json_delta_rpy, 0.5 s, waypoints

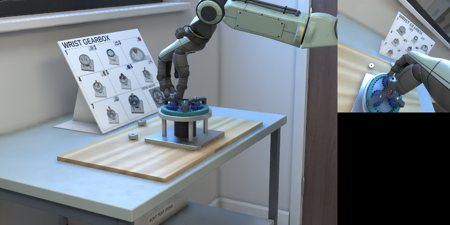R 508 128 143, 1 0 -100, 98 -19 1, 15, tips 18 39 148, 31 73 150, 7 73 149, -13 48 76. Camera -421 1288 451, 62 -75 -24, -78 -63 -2

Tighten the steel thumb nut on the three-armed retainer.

{"arm": {"position": {"x": 1.1, "y": 0.0, "z": -0.1}, "rotation": {"roll": -0.4, "pitch": 0.1, "yaw": -21.3}, "grip": 0.00, "thumb": {"thumb_x": 5.9, "thumb_y": 25.9, "thumb_z": -9.0}, "index": {"index_x": -2.5, "index_y": -13.3, "index_z": -4.3}, "middle": {"middle_x": -0.2, "middle_y": -11.6, "middle_z": -4.7}, "ring": {"ring_x": 0.0, "ring_y": 1.2, "ring_z": -5.8}}}
